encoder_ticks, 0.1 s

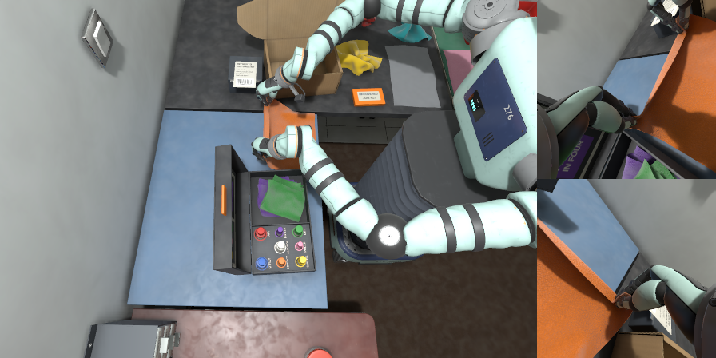R joints 61 52 -61 93 61 -80 83, 586 -223 86, -1 -8 -100, 100 -5 0, 0, tips 11 34 105, 18 39 104, 5 42 107. L joints 71 22 -63 70 63 -68 59, 597 -24 88, 0 0 -100, -90 43 0, 0, tips 14 -37 104, 19 -43 106, 3 -37 105. Torso joints 265. Base. Camera 601 379 870, -2 -39 -92, -100 1 2
2737,2641,1350,3103,2743,1142,2998,0,11,34,105,18,39,104,5,42,107,2861,2298,1329,2849,2769,1271,2716,0,14,-37,104,19,-43,106,3,-37,105,265,0,0,2048

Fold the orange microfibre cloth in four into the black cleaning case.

2736,2646,1350,3115,2744,1133,3006,0,15,59,94,16,25,97,4,31,101,2857,2305,1328,2868,2766,1262,2730,0,16,-58,93,15,-22,95,4,-30,100,265,0,0,2048
